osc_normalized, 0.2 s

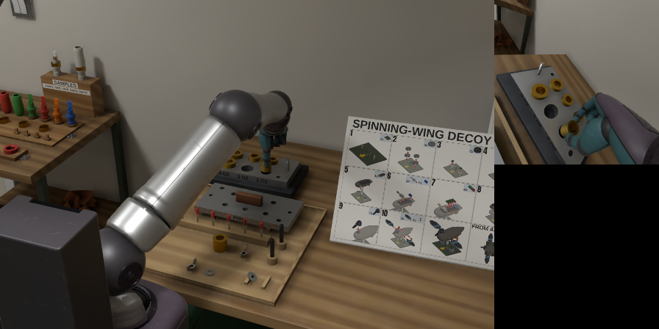R 769 -31 80, 1 0 -100, 92 39 1, 12, tips 17 27 125, 17 62 126, 6 45 62, -11 43 56, -22 42 51. Base. Camera -688 -551 943, 81 32 -49, 36 -93 -1

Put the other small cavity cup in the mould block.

[-0.001, 0.001, -0.028, 0.000, 0.000, 0.000, 1.00, 0.000, 0.000, 0.000, 0.000, 0.000, 0.000, 0.000, 0.000, 0.000, 0.000, 0.000, 0.000, 0.000, 0.000, 0.000, 0.000, 0.000, 0.000]
